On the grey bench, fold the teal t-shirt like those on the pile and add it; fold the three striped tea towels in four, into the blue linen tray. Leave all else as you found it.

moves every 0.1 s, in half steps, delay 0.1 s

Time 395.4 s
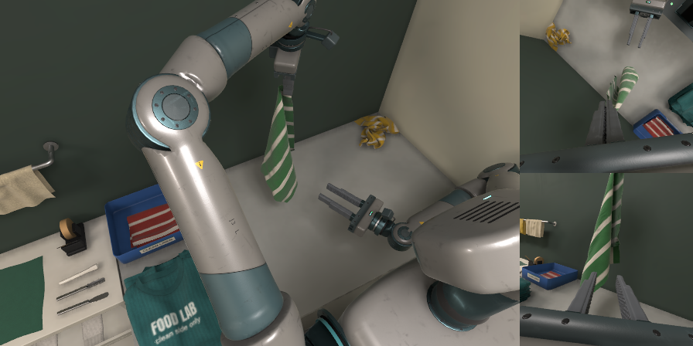C553 R542716392422500563563500578039e670695382 L512634416502596527480527406002e463575327

R500498500501510498500 L511496510502452487500
R497498501500510500500 L511498510502454487500
R497498501500510500500 L511498510500454487500
R496498503500510500500 L511498510501454485500
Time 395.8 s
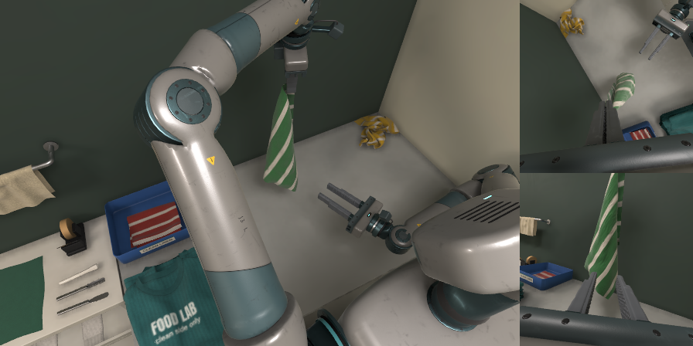C553 R542716393426500567567500574039e667697382 L514634419501596528507528404002e467573327

R496498503502510501500 L510498511501452485500
R496498503502510501500 L510498511502452487500
R497498501500510500500 L511498510502452487500
R496498500500510500500 L511498510502454487500
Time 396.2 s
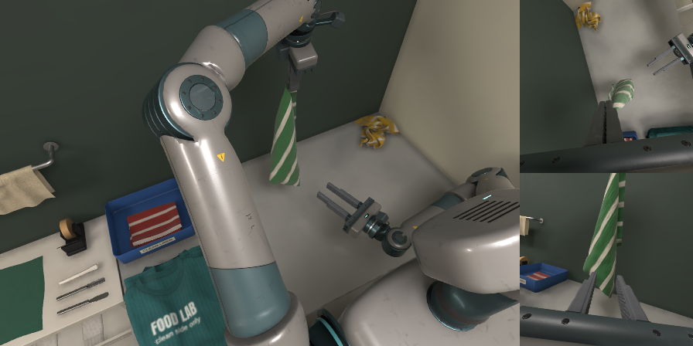C553 R542716394430500571571500570039e664700382 L515634421501596528534526410002e470572328

R496498500500510500500 L512496508500454487500
R495498502500510500500 L508496506501460489500
L506498505500468491500
L504498502501480494500
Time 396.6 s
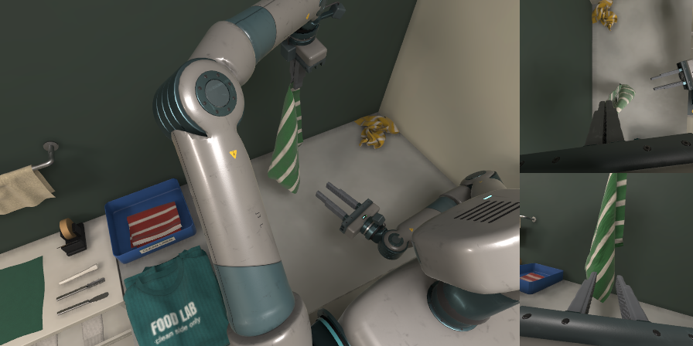C553 R541716394434500575575500566039e661703381 L517634423501596529557523421002e475571329

hold
hold
hold
hold
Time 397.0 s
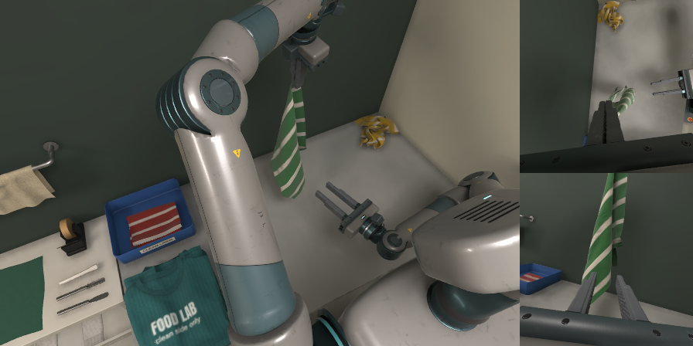C553 R541716394434500575575500566039e660704381 L518634423501596529562522425002e476570329

hold
hold
hold
hold
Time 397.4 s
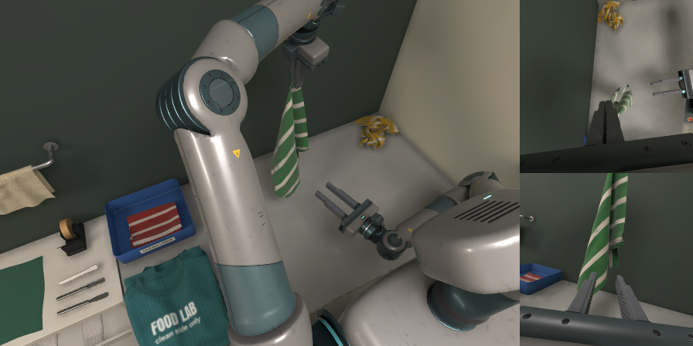C553 R541716394434500575575500566039e660704381 L518634423501596529562522425002e476570329

hold
hold
hold
hold
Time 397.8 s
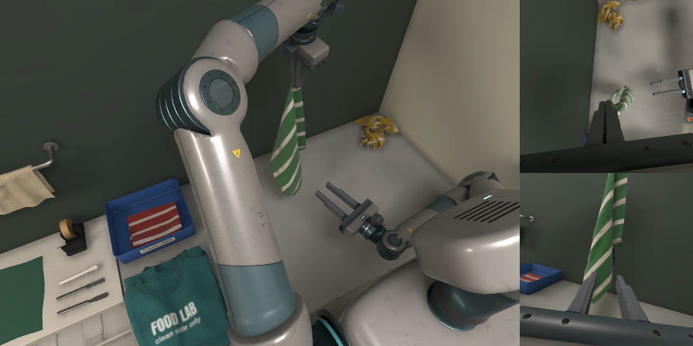C553 R541716394434500575575500566039e660704381 L518634423501596529562522425002e476570329

hold
hold
hold
hold
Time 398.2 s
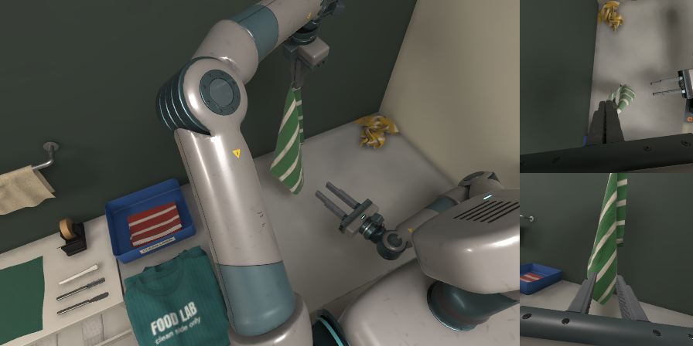C553 R541716394434500575575500566039e660704381 L518634423501596529562522425002e476570329

hold
hold
hold
hold
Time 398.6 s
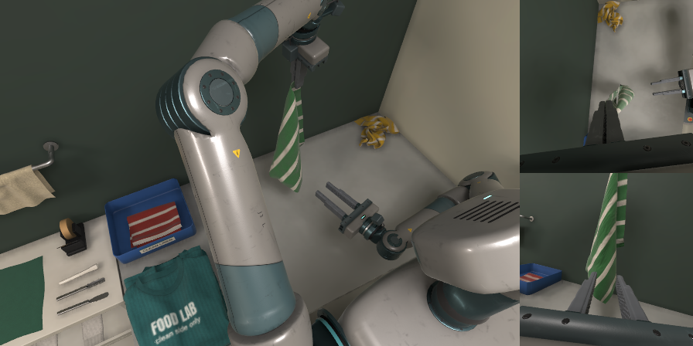C553 R541716394434500575575500566039e660704381 L518634423501596529562522425002e476570329

hold
hold
hold
hold
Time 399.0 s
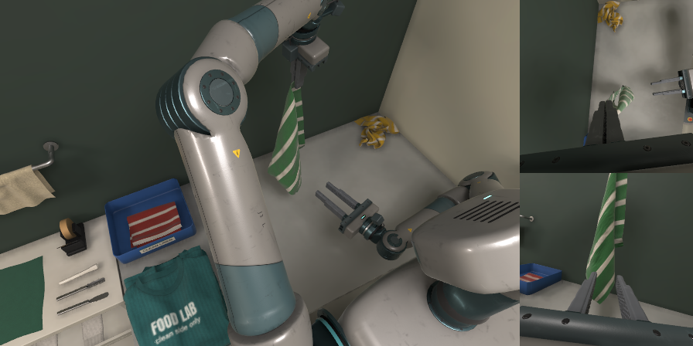C553 R541716394434500575575500566039e660704381 L518634423501596529562522425002e476570329

hold
hold
hold
hold
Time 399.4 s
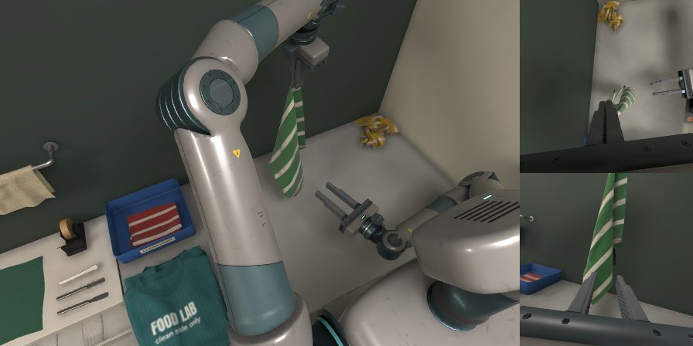C553 R541716394434500575575500566039e660704381 L518634423501596529562522425002e476570329

hold
hold
hold
hold
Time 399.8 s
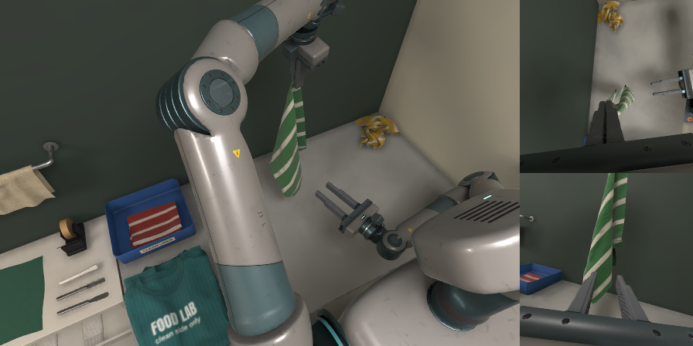C553 R541716394434500575575500566039e660704381 L518634423501596529562522425002e476570329

hold
hold
hold
hold
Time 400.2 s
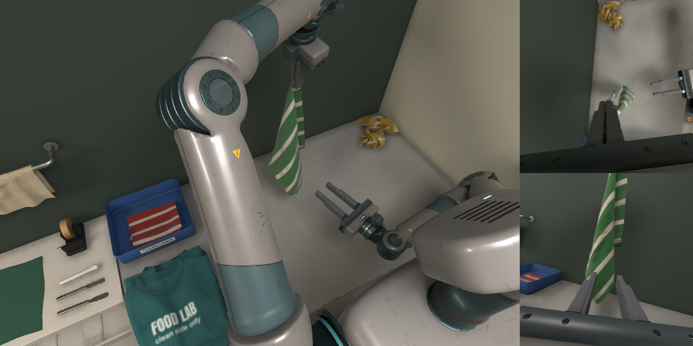C553 R541716394434500575575500566039e660704381 L518634423501596529562522425002e476570329

hold
hold
hold
hold
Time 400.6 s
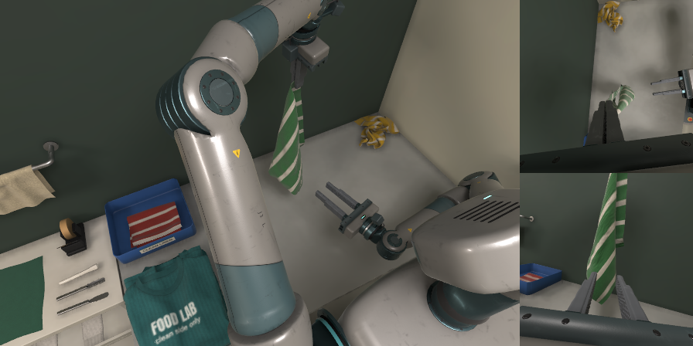C553 R541716394434500575575500566039e660704381 L518634423501596529562522425002e476570329

hold
hold
hold
hold
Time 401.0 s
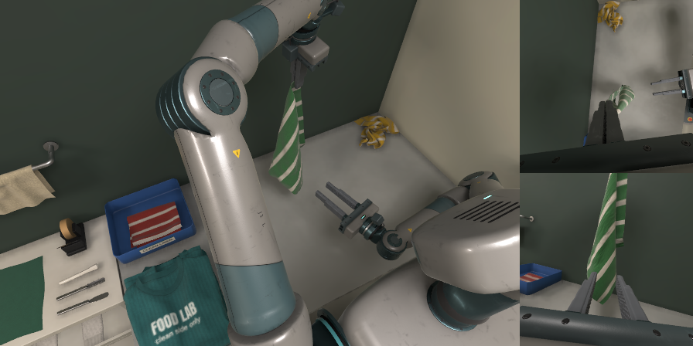C553 R541716394434500575575500566039e660704381 L518634423501596529562522425002e476570329

hold
hold
hold
hold
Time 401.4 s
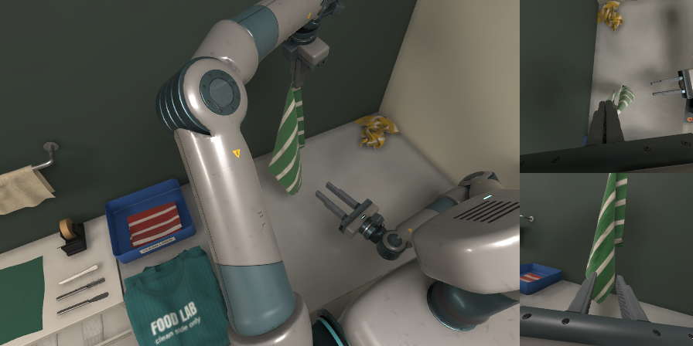C553 R541716394434500575575500566039e660704381 L518634423501596529562522425002e476570329

hold
hold
hold
hold
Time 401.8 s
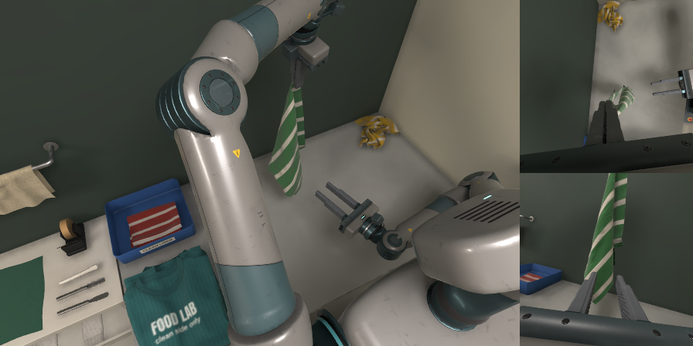C553 R541716394434500575575500566039e660704381 L518634423501596529562522425002e476570329

hold
hold
hold
R504498506500494500500
R508498515500486500500
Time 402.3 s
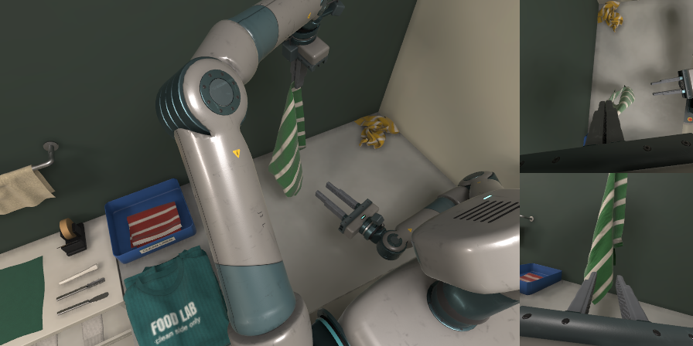C553 R541716394434500575575500566039e660704381 L518634423501596529562522425002e476570329

R517498530503476499500
R521498539502466501500
R524498547500460500500
R523498549500458500500
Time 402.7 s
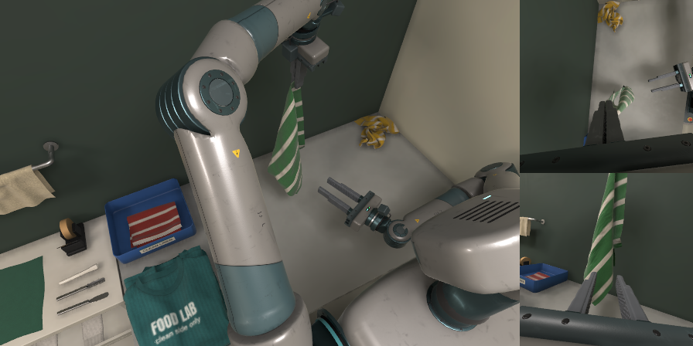C553 R543716399425499566566500575039e668695382 L518634423501596529562522425002e476570329

R517498548499458497500
R511498547501458498500e548420501
R503498546501458498500
R498498546501458498500 L497498496
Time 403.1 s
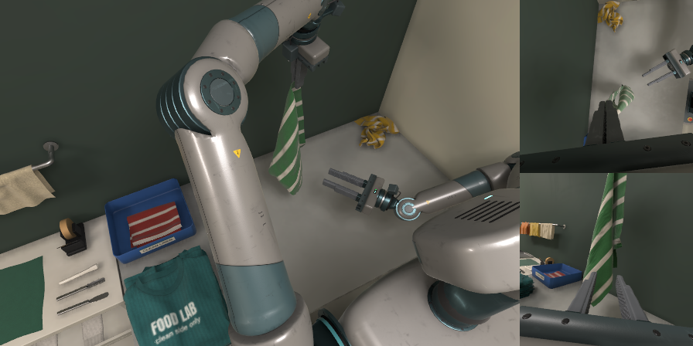C553 R546716408412499547547500588039e680680382 L518634423501596529562522425002e476570329

R495500548499458497500
R495500553499458497500
R492500554499458497500
R488500554499458497500
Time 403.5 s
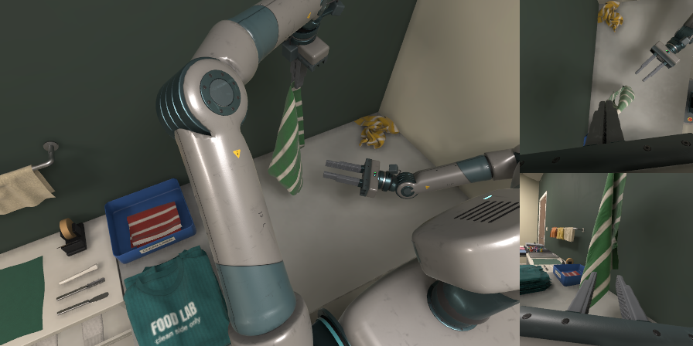C553 R546716416403499525525499597039e682672384 L518634424501596529562522425002e476571329

R482500551499458497500
R479500550499458497500
R480498542499464497500
R483498532499470497500
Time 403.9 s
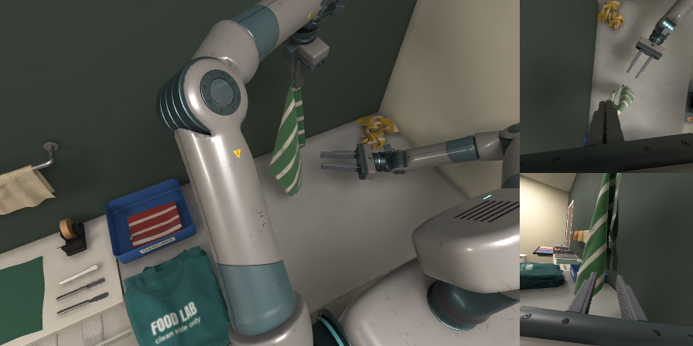C553 R543716425400500502502499600039e673665393 L518634424501596529562522425002e476571329

R490498517
hold
R498496499500498500500
hold
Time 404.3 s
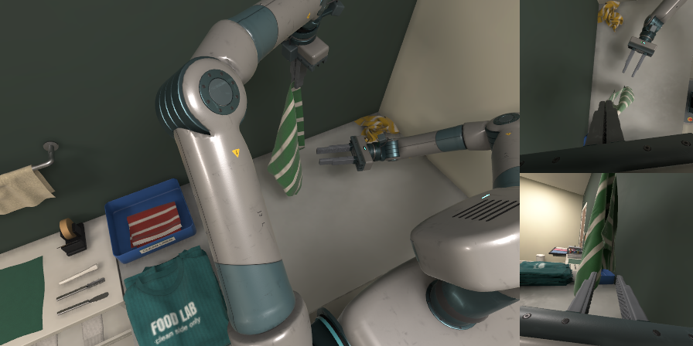C553 R542716429400500492492500600039e665662399 L518634424501596529562522425002e476570329

R499498497
hold
hold
hold
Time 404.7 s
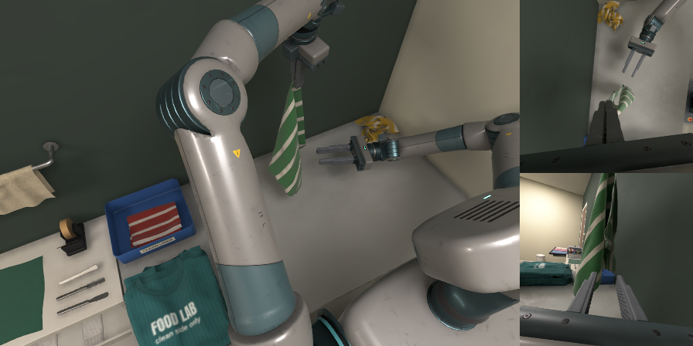C553 R542716429400500492492500600039e665662399 L518634423501596529562522425002e476570329

hold
hold
hold
hold
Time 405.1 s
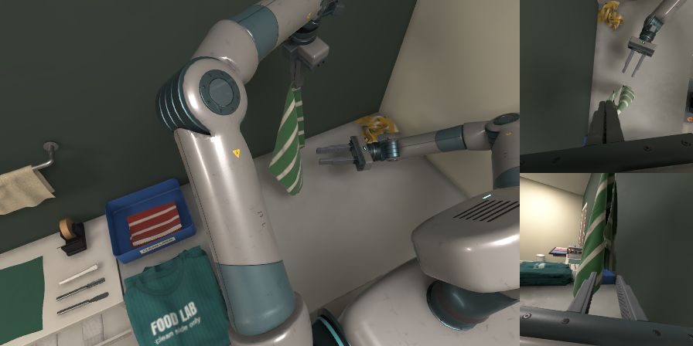C553 R542716429400500492492500600039e665662399 L518634423501596529562522425002e476571329

hold
hold
hold
hold
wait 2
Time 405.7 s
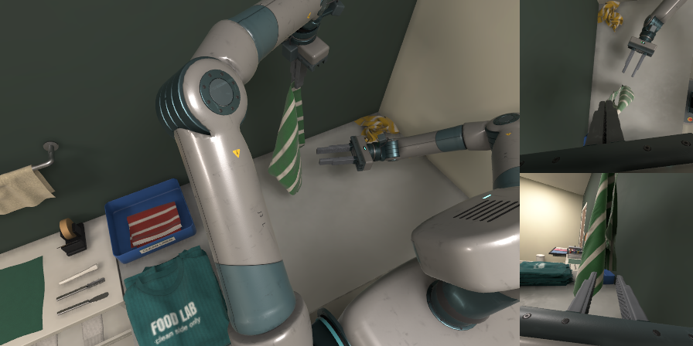C553 R542716429400500492492500600039e665662399 L518634424501596529562522425002e476570329

hold
hold
hold
hold
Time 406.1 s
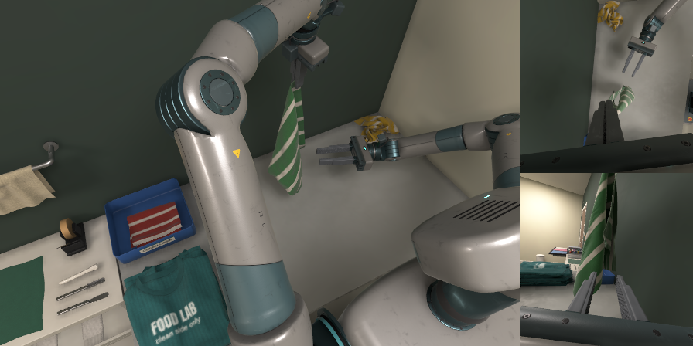C553 R542716429400500492492500600039e665662399 L518634424501596529562522425002e476570329

hold
hold
hold
hold
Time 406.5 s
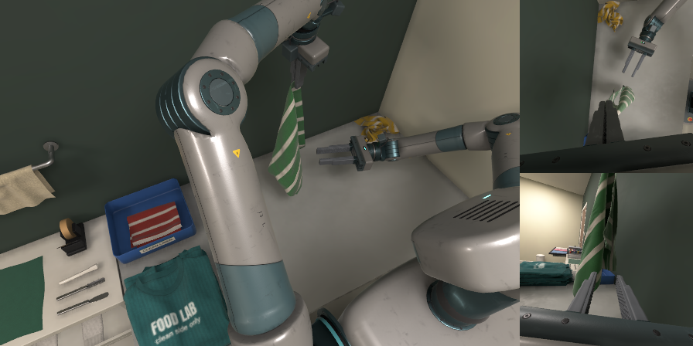C553 R542716429400500492492500600039e665662399 L518634424501596529562522425002e476571329

hold
hold
R490496502500496500500
R481496508500490500500
R465494519500484500500
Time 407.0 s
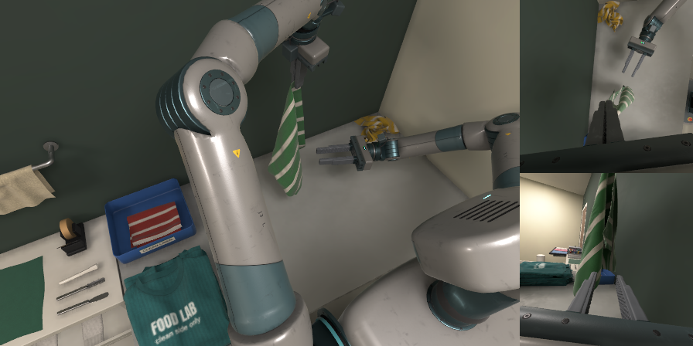C553 R541716429400500491491500600039e664662399 L518634423501596529562522425002e476571329

R451496528500480500500
R444494533500476500500
R444494533500476500500
R451494528500478500500
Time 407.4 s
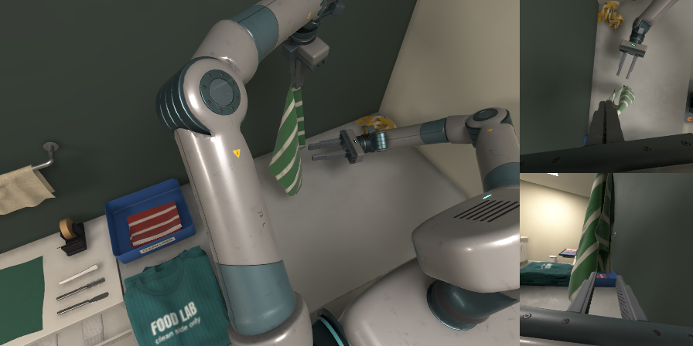C553 R534716434402500480480500598039e653662404 L518634424501596529562522425002e476571329

R462494520500484500500
R477496511500490500500
hold
hold
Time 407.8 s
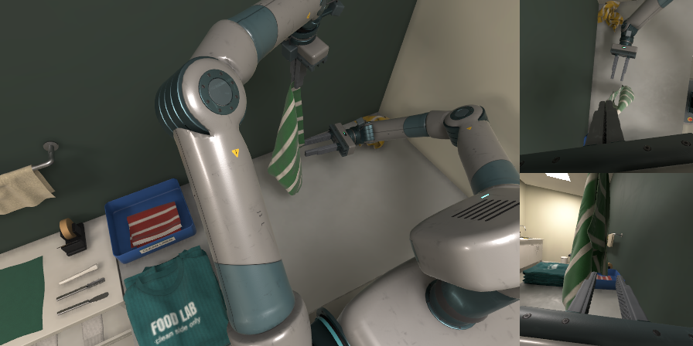C553 R528716438404500471471500596039e640663408 L518634424501596529562522425002e476570328

hold
hold
hold
hold
R490498493
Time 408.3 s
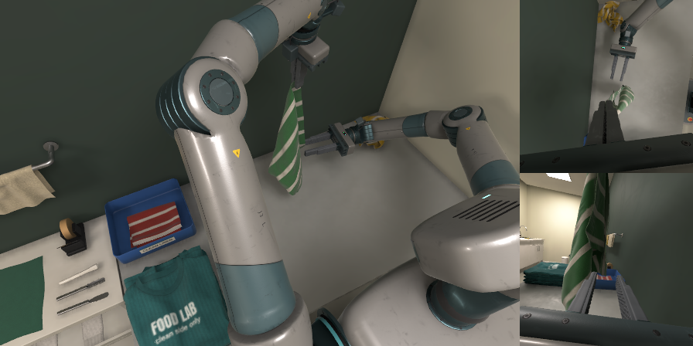C553 R528716438404500470470500596039e639663408 L518634423501596529562522425002e476570328

R480498491
R465498486
R455498483
R447498482
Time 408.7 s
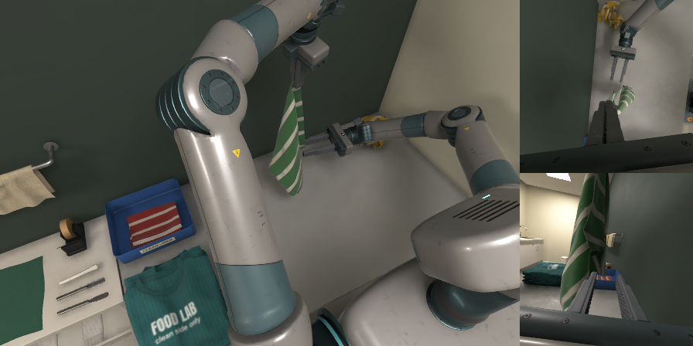C553 R526716437404500470470500596039e638663409 L518634424501596529562522425002e476570328

R445498481500500500497
R443496480
R446496479
R453496482
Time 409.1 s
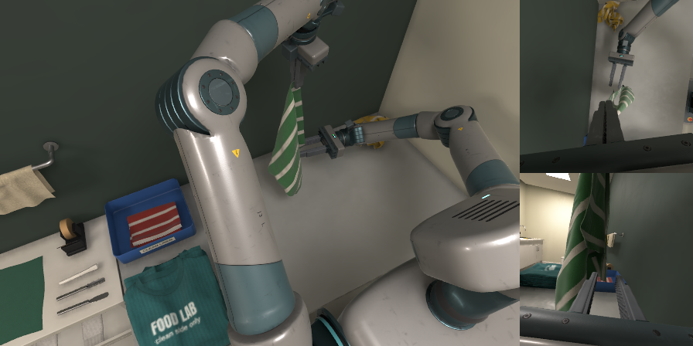C553 R517716435404500470470500595036e633664409 L518634424501596529562522425002e476570328

R463498485
R476498489
hold
hold
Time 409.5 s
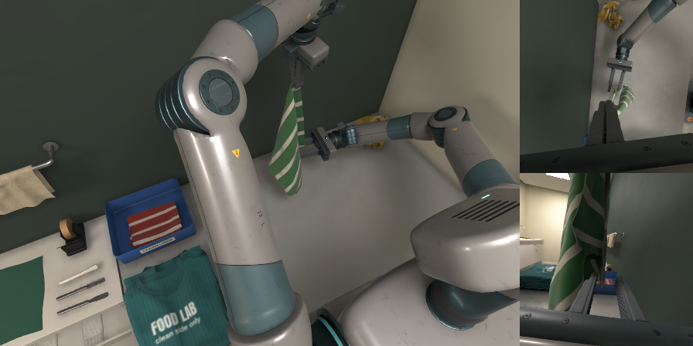C553 R511716433405500470470500595036e629665410 L518634424501596529562522425002e476570328

R499498497500500500477
hold
hold
hold
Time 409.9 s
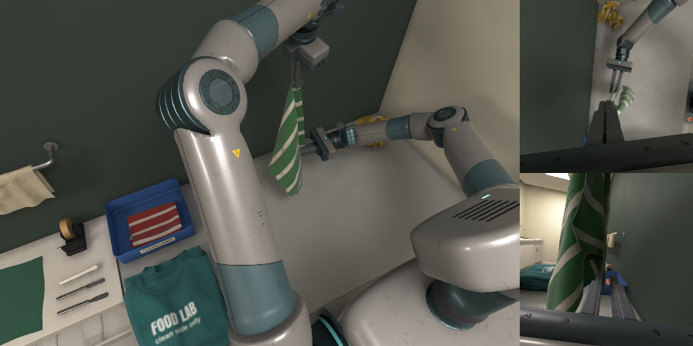C553 R510716433405500470470500595013e629665410 L518634424501596529562522425002e476570329

R499498497502500501486
hold
hold
hold
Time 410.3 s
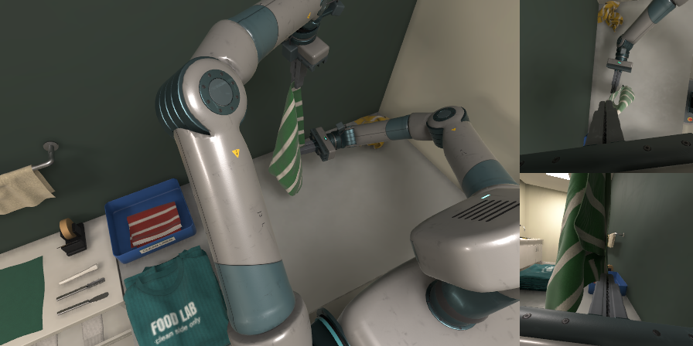C553 R510716433405499470470500595002e629665410 L518634424501596529562522425002e476570328

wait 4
R498496495
hold
hold
R500498496
hold
hold
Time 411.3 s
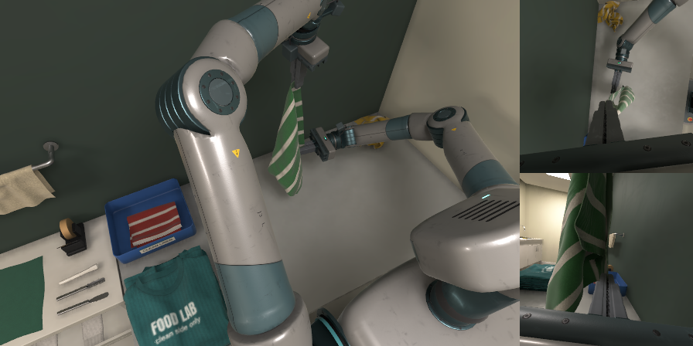C553 R510716432405499470470500595002e629665410 L518634424501596529562522425002e476570328

hold
hold
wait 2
R499496497501502498500 L498498495
R499496497499504497500 L494498493499506502500
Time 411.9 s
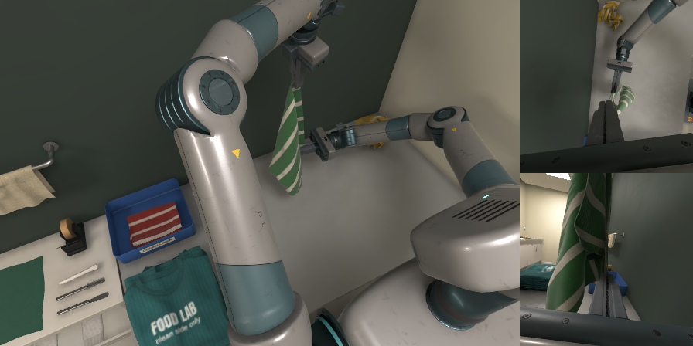C553 R510716432405499470470500595002e629665410 L518634424501596529562522425002e476570328

R499494497499506497500 L488498488500514504500
R496492498500512496500 L482498483500526509500
R495490497502516496500 L475500477499536511500
R493488497503518495500 L470500475498542513500
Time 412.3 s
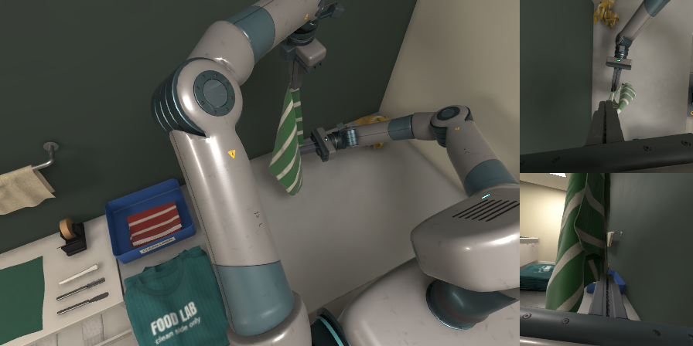C553 R510715433403501474474501597002e631664410 L516634422501596529554524419002e474570328

R495490496501518494500 L468502474498544513500
R497488496501520494500 L467502471498544514500
R497488496501520494500 L467504471498544514500
R499486497501520494500 L470502470498544514500
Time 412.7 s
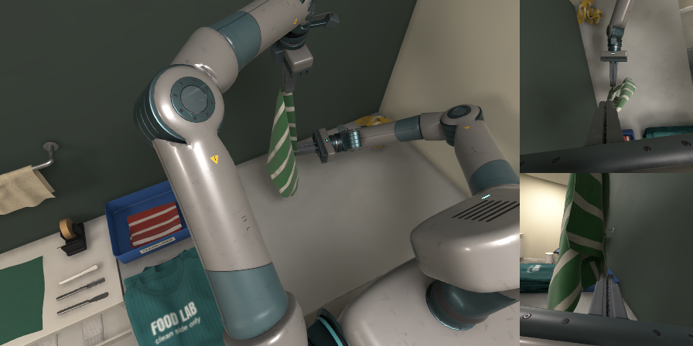C553 R509714433401504485485501599002e637663409 L511634419501596528532526409002e468571326

R500486496501520494500 L470504470498544514500
R500486496501520494500 L468504469498544513500
R501486494501520494500 L466504469498546513500
R501486494501520494500 L466504469500546513500
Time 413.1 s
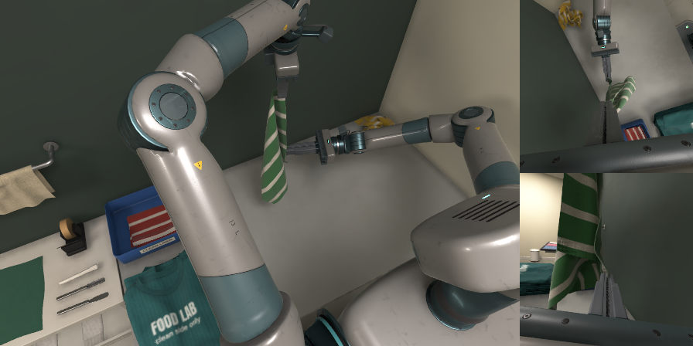C553 R509712433400508496496501600002e644663407 L507635414500596526506526404002e463572324

R502484492501518494500 L466504469499546515500
R502484490502514490500 L469506468498544514500
R505484489505510485500 L468506469498544514500
R506484487507508481500 L469508468497544512500
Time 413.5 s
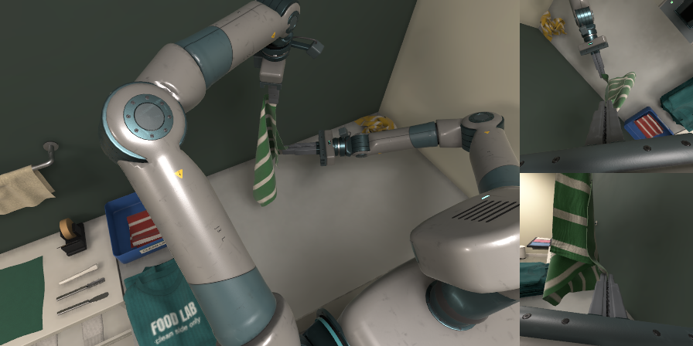C553 R510710432401512505505500600002e650666405 L501636410499597526480525405002e456574321

R505484485507508477500 L465508466497544512500e464512483
R507482481507508477500 L464510463497544512500
R508482479507506477500 L466510464498544513500
R509480476506506478500 L467512462498546513500
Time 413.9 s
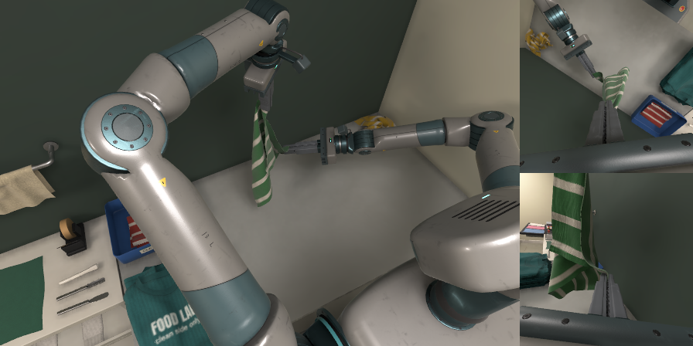C553 R511707430403524510509495599002e654664403 L496638405499597525456522413002e450575318

R511480476508506479500 L467512462498546513500
R510480474508506477500 L467512462496546514500
R512480475508506477500 L467514462496544514500
R513478473507506477500 L467516462496544514500
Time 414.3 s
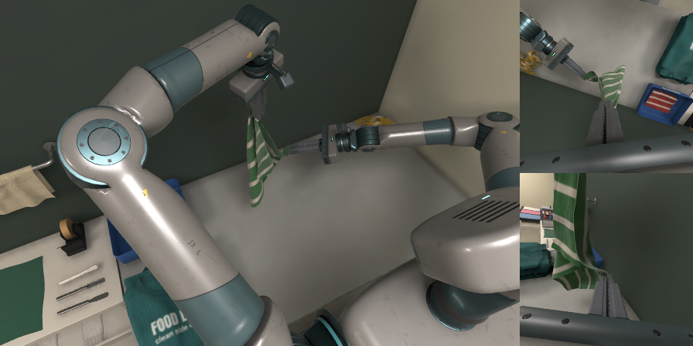C553 R513705427407535514512490599002e657663402 L491640400498597524434517427002e444578314

R515478474507506477500 L468518460498544513500
R515480472507504477500 L469518459497546512500
R515482472507500475500 L468518456497546512500
R516482470508496473500 L468520456497546512500
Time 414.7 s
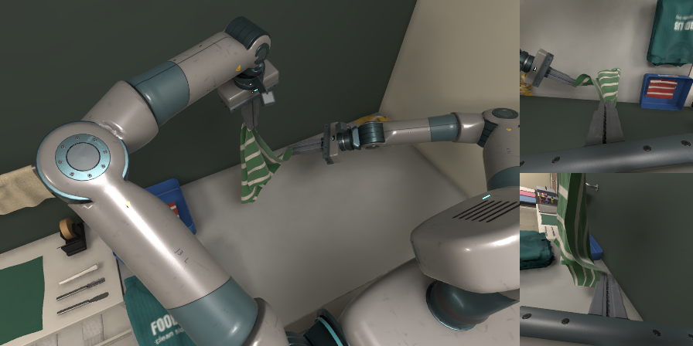C553 R515702423413546519513485598002e658660402 L486643394497597523417510445002e438581310

R517482468509492471500 L469522454495544511500
R521482466507490470500 L469524452495544511500
R523484465507490470500 L470526451495544511500e464522472
R525482465507490470500 L471528449496546509500
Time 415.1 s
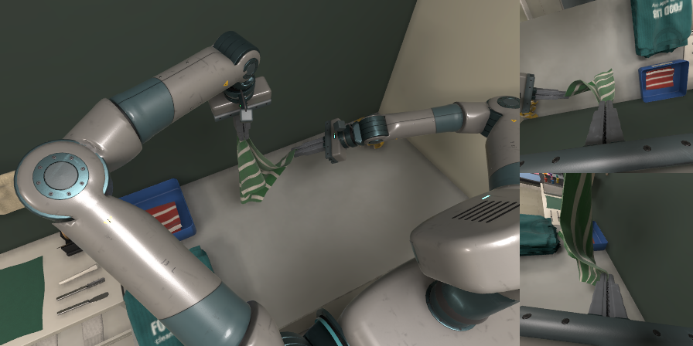C553 R518699418420558518506479598002e657652404 L481647387496598522405504468002e431584306

R528484464508488469500 L472530447496546509500
R529482463508488469500 L474532448496546509500
R529484463508488469500 L474534448495544511500
R527484462507488470500 L476536449495544511500
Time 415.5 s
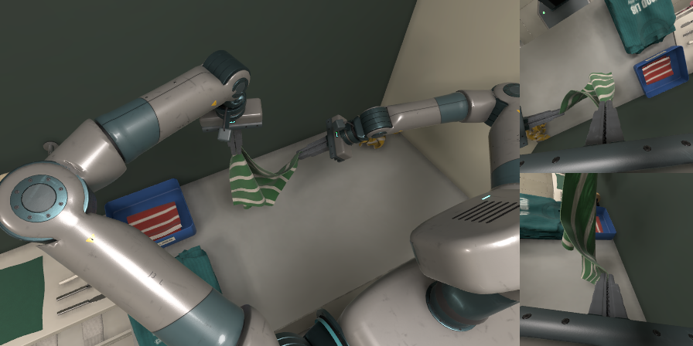C553 R523697413430570516497474597002e655642405 L476652379497598521400498493002e425588300

R529484463507488470500 L477538450495544511500
R529486463507488470500 L479538450495546511500
R527486462507490470500 L478538452495546511500
R525486461507490470500 L482538454495546511500e472528476
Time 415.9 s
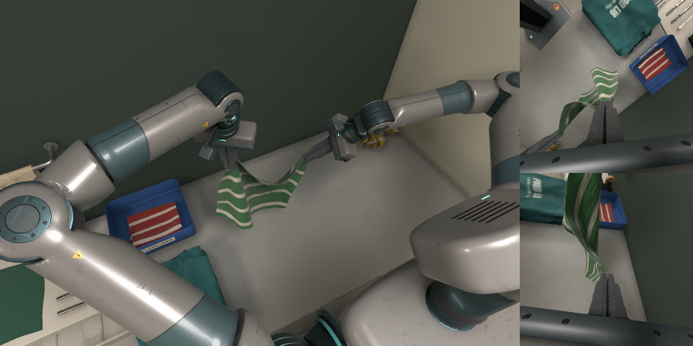C553 R527694408441579515486472595002e652634406 L473658372495598519402492518002e420593296

R523486460506492469500 L484540455496546509500e474528475
R524488458503492470500 L485542457496546509500e475528477
R523488460503494470500 L485544457496546509500e475532477
R523488460503494470500 L485546457496544509500e476534480
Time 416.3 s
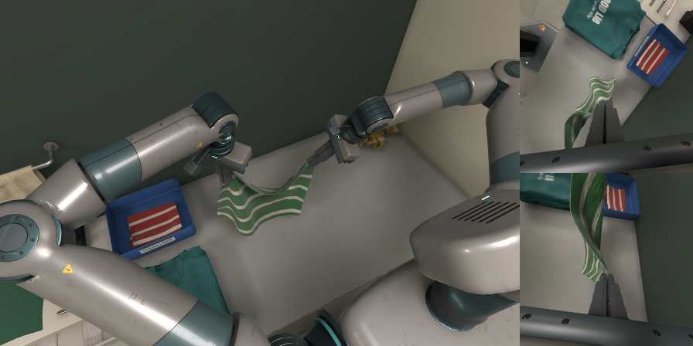C553 R531693401454588515477472593002e646627407 L470665365495598518410488542002e415597291

R524488458503494470500 L487548458496544509500e476534480
R522488457503494470500 L488550459496546509500
R522488457503492470500e446448501 L490552460496546509500
R522488457503494470500 L490554460496546509500
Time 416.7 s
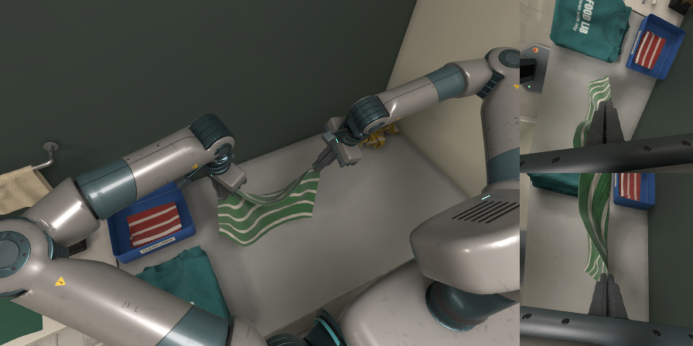C553 R534691395468594515470475592002e638619408 L467673359494598517424485563002e411602288

R522488457501494470500 L491554463496546509500
R521490455501494470500 L493554463496546509500
R520490457500494471500 L495554464496544509500
R518490462502494477500 L497548470497538507500
